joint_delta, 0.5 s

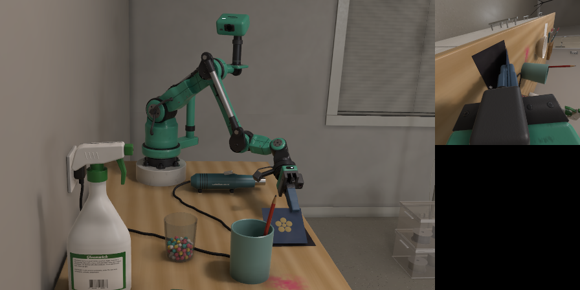R joints -11 52 151 -51 60 -21, 459 -34 54, 62 -56 -54, 38 -39 84, 0. Camera 956 -952 489, -60 75 -27, 78 63 4

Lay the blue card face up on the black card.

R502512508501499498515
